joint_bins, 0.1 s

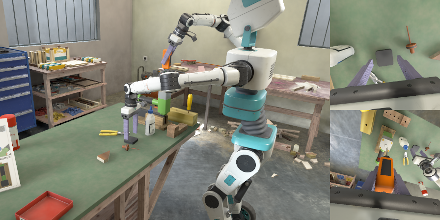R joints 131 0 -103 76 111 -78 64, 505 78 1161, 42 8 -90, -17 99 1, 42. L joints 84 45 -104 69 -88 71 -151, 546 352 795, 0 0 -100, -9 100 0, 80. Torso joints 357. Base. Camera -213 1430 1429, 43 -83 -35, -88 -48 5

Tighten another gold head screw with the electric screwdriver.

127 132 127 131 126 130 127 63 129 129 128 131 127 128 129 159 128 128 128 128
